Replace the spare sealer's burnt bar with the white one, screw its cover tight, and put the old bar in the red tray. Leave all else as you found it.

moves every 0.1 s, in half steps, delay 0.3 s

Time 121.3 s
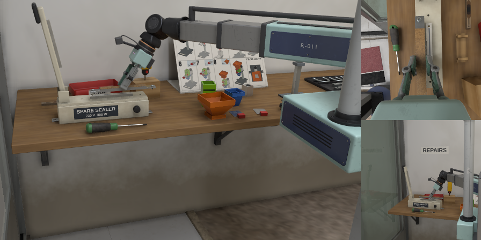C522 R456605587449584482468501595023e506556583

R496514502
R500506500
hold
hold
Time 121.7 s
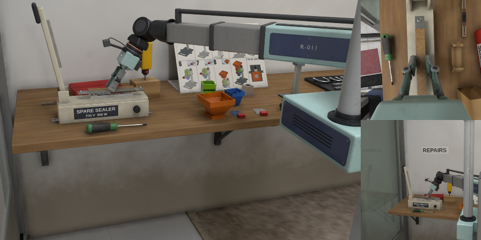C522 R447608589449584482468500595023e498559586

R502502499
R503504501501500502500
R503506501
R503506501
R500508500
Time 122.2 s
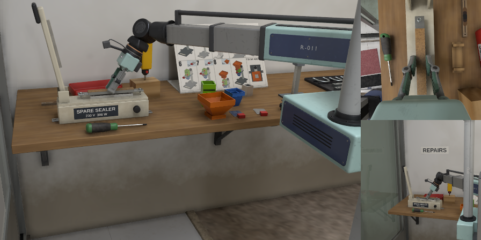C522 R447609589449584482468500595023e498560586

R500508500
hold
hold
hold
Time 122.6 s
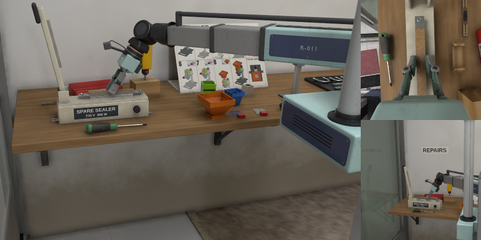C522 R448610589448584483468500595023e498561586

R502504499
R502506499
R502508499
R500508500
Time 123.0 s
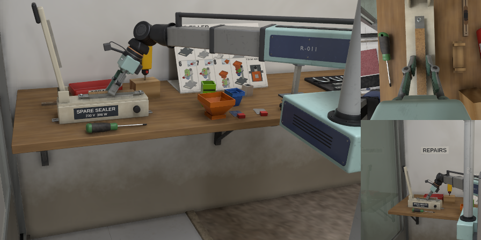C522 R447611589448584483468500595023e498562586

hold
R500504500
hold
hold
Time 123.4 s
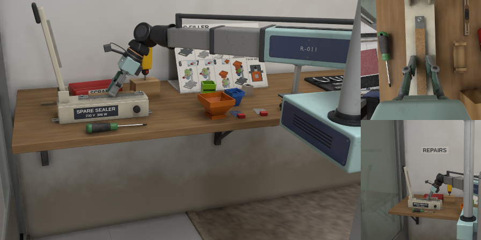C522 R448612589448584483468500595023e498563586

R500500500500500500540
R500500500500500500540
R500500500500500500540
R500500500500500500540
hold
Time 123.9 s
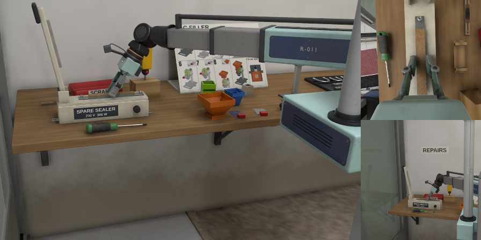C522 R448613589448584483468500595024e498563586

hold
R501484502
R504454503
R523438520498500505500
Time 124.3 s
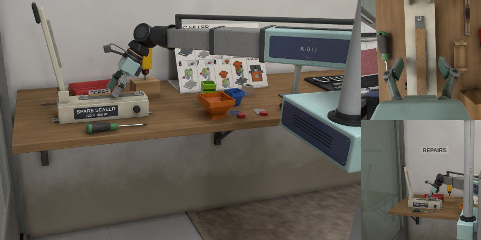C522 R448613589448584483468500595080e498563586

R554444547495496512500
R584464575491494518500
R603484592490492521500
R610494597489492523500
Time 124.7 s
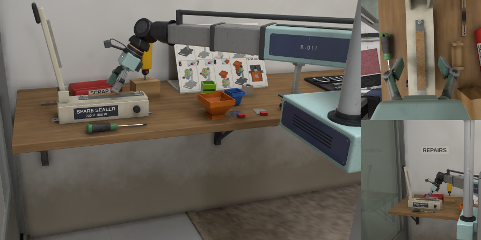C522 R449607590448583483468500595080e499558586

R613498598489492523500
R614498600489492523500
R612496601491492522500
R603496605490494525500
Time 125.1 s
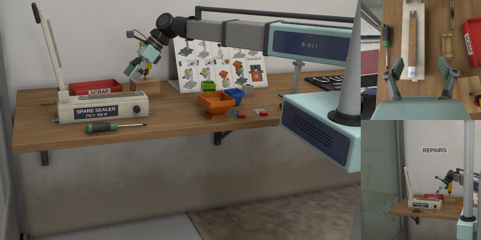C522 R464602604440576476464501593080e517558601

R587498613490494525500
R555498625490494525500
R519498633490492525500
R491498627491494522500
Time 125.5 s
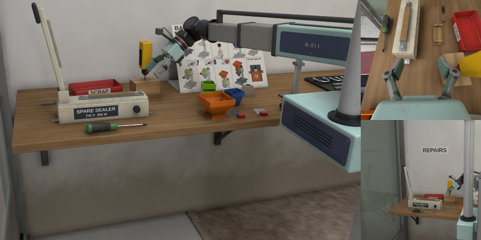C522 R483602621431565469460502592080e538563620

R476500610494494519500
R478500578495496513500
R486498545
hold
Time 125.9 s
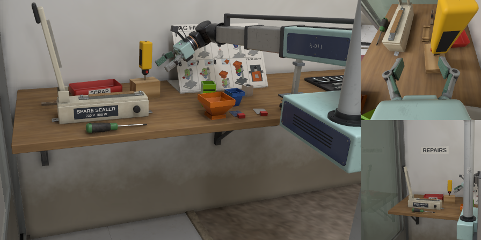C522 R489601643424552462456501590080e545569643

hold
R499500498
hold
hold
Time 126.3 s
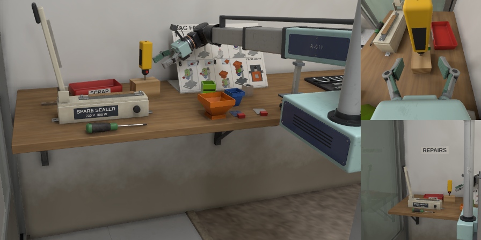C522 R486601653421547460454500589080e543572654

hold
R479504490491504495500
R460508482480508492500
R440510474474510488500
R437510471471512487500
R439510472472512489500
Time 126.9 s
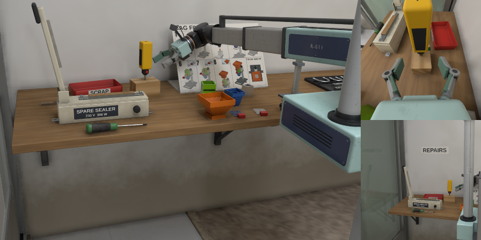C522 R485601652421547460455501589080e543572654

R447510475475510490500
R465506484
hold
hold
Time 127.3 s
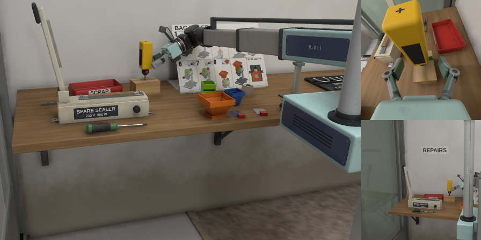C522 R475603648422546457461518590080e533574651

hold
hold
R500502500500500500468
hold
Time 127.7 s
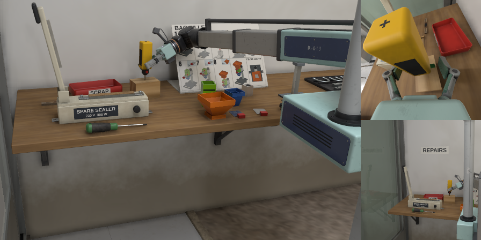C522 R471604646422545456464526590080e529575650

hold
R500500500
hold
hold
hold
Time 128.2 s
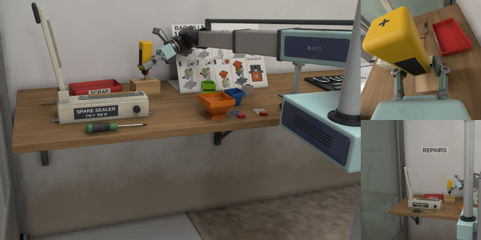C522 R471604646422545456464526590049e529575650

hold
R500500500499500498521
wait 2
R500500500500500500500
hold
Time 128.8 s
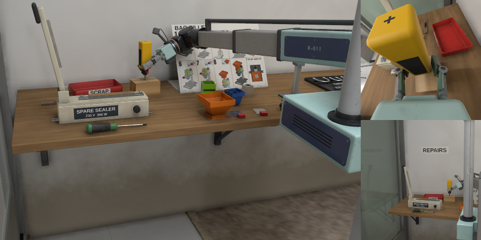C522 R471604645422545456464526590051e529575650

hold
R503490501513494509500
R507472501537484522500
R509466500546480526500
R506474499536484518500
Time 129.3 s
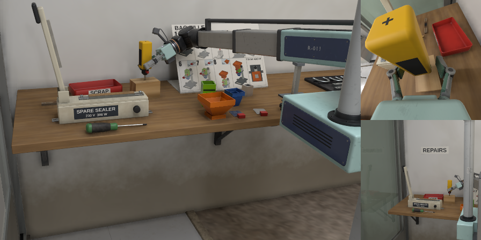C522 R471604645422546456464526590070e529575650

hold
hold
hold
hold
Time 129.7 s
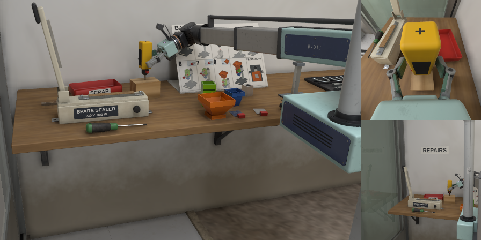C522 R472599646421545459454501589070e531571649

R500500500500500500460
R500500500500500500460
R500500500500500500460
R500500500500500500460
R500500500500500500460
R500502500500500500490
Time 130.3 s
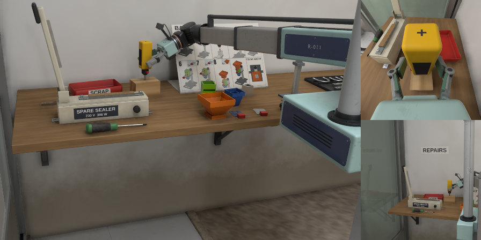C522 R472599646421545459453500588061e531571649

R500494500500500500490
R500484500500500500490
R500460500
R500432500
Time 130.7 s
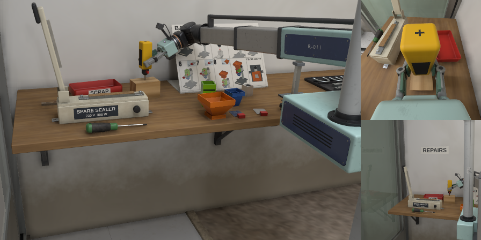C522 R472599646421545459453500588041e531571649

R500412500
R500400500
R501408484
R499426453
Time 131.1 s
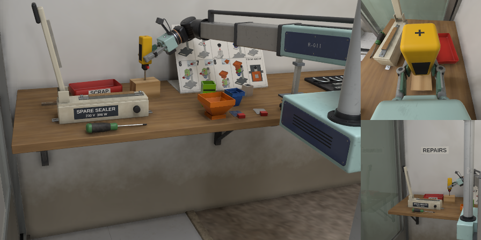C522 R472592646421546459453500588041e531566649

R497454417500500500500
R496476384
R496492364502498499500
R497500354
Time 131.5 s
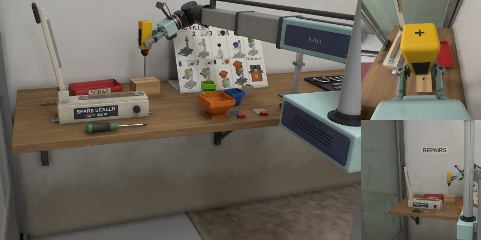C522 R472578641421546459453500588041e531553646

R497502354501498497500
R498502356
R497502377
R497506408500498500500
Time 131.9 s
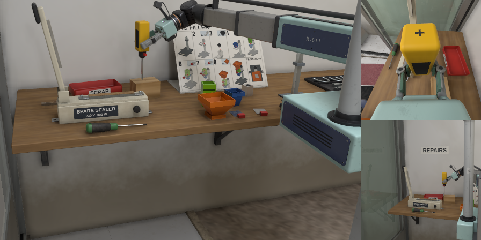C522 R471576619422547458453500588041e531550626

R500508445
hold
R500502491
hold
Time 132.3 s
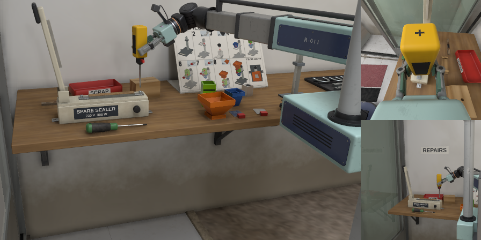C522 R471577599423547458452500588041e532550606

R500500500
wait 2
R501498502
R502498504
hold
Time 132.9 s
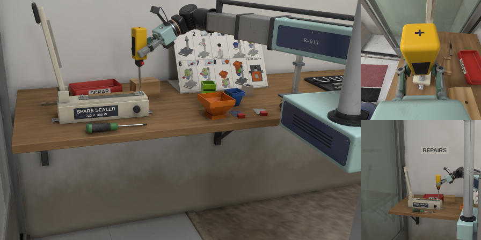C522 R471578597423547458452500588041e532551603

R501502502
R500504500
R500506500
R500504500
R500504500
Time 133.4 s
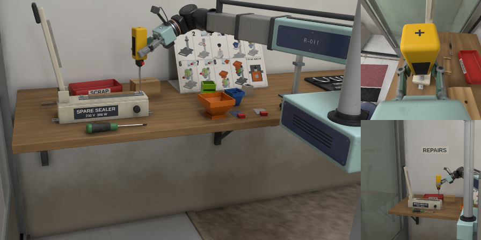C522 R471578597423547458452500588041e532551604

hold
hold
hold
R500504500
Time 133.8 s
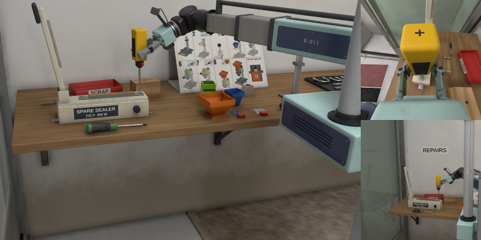C522 R470579597423547458452500588041e532552604

R500508500
R500510500
R500512500
hold
R498514501
hold
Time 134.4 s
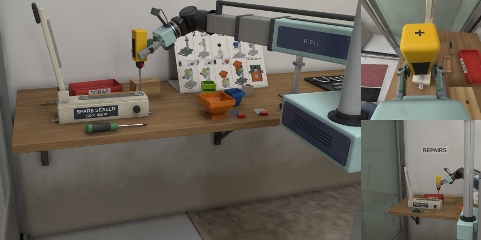C522 R471580597423547458452500588041e532553604

hold
hold
hold
R497514499
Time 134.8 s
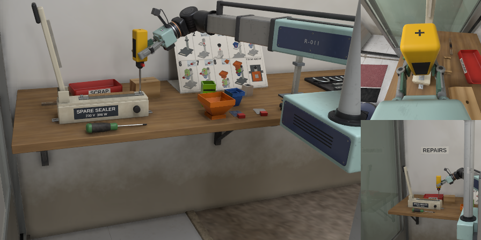C522 R471580597422547458452500588041e532553604

hold
R497514499
hold
hold
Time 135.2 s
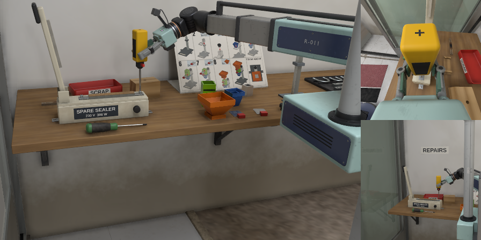C522 R471580597422547458452500588041e532553604

hold
hold
hold
R497514499
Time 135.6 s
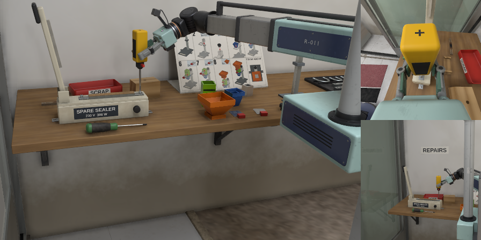C522 R471580597422547458452500588041e532553604

hold
hold
hold
R496514502
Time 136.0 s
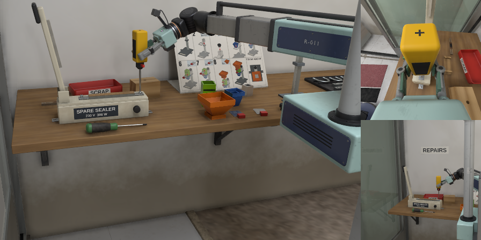C522 R471580597422547458452500588041e532554604

hold
hold
hold
R497514499
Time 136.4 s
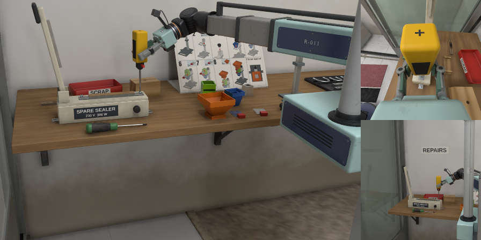C522 R471581597422547458452500588041e532554604

hold
hold
hold
hold
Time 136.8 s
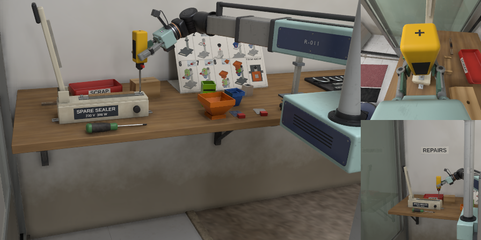C522 R471581597423547458452500588041e532554604

R498510501501502497500
hold
hold
hold
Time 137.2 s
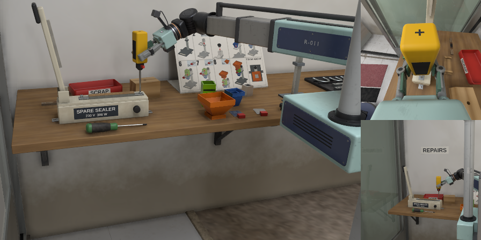C522 R471581597423547457451500587041e532554604

hold
hold
R498504501
R498498501
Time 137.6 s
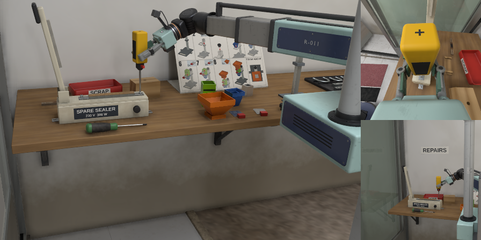C522 R471581597423547457451500587041e532554604

R498488501
R495478498
R474468493
R450458484
R417458472
R399482463
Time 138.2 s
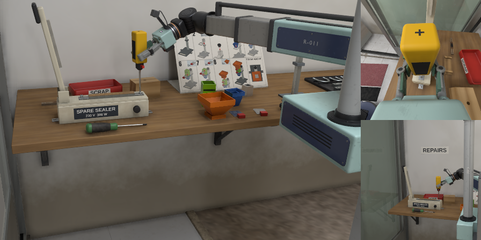C522 R470581597424548457451500587041e532553604

R382500460501502502500
R381500458501502502500
R380500459
R380502459501502502500
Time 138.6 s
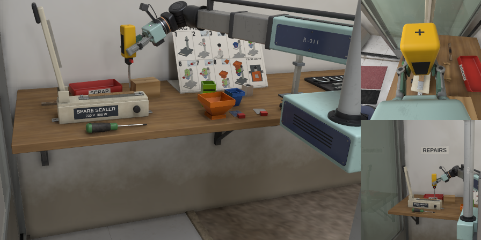C522 R459576593423548458452500588041e522549601

R385500461501502502500
R393502463
R419504471501502502500
R446508480
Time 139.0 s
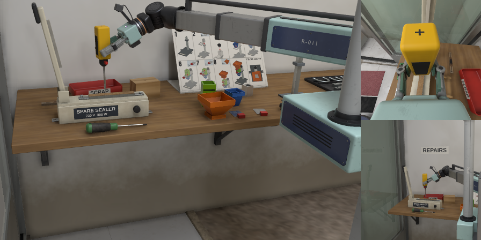C522 R438576586422548459453499588041e503549595

R475508490
hold
hold
R500498500
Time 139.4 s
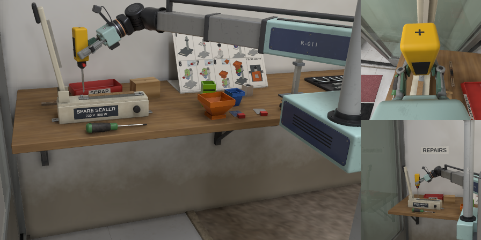C522 R423577581421547460454498589041e489550590

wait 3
R502500499
R502502499
R500504500
R501506502
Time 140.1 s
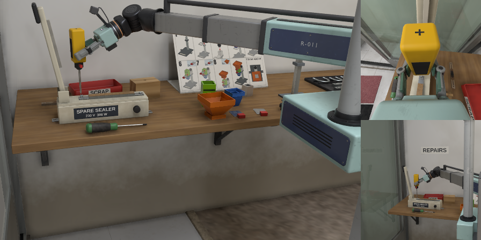C522 R422578580421547460454498589041e488551590

R501506502
hold
R500502500
hold
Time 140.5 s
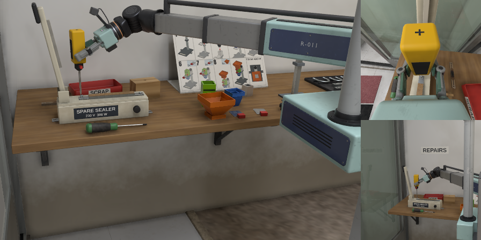C522 R422579580421547460454498589041e488552590

hold
R500504500
R500508500
R500510500
R500512500
hold
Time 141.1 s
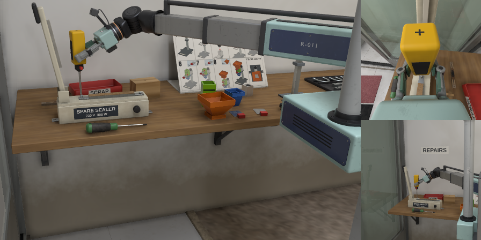C522 R422580580421547460454498589041e488552590

R498514501
hold
R497514499
hold
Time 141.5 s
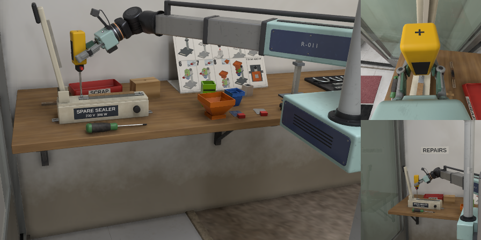C522 R422580580421547460454498589041e488553590

hold
R497514499
hold
hold
